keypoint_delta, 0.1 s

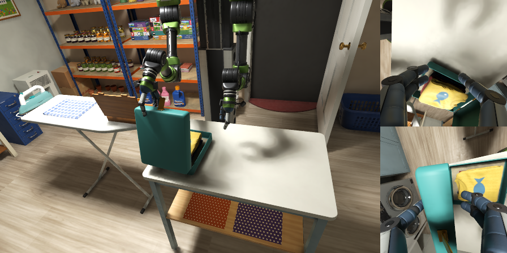R -241 513 867, -10 96 -24, 42 26 87, 66, tips 0 -42 145, 12 41 146, -12 41 147. L 98 673 946, -20 98 8, 0 8 -100, 57, tips 0 37 145, 12 -36 146, -12 -36 147. Base. Camera 846, -7 58 81, 99 12 0

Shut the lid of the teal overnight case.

R510502527500500502495499494t500500500i500500499m500500500 L500500500500499505500500496t500501500i500500500m500500500 B500500500
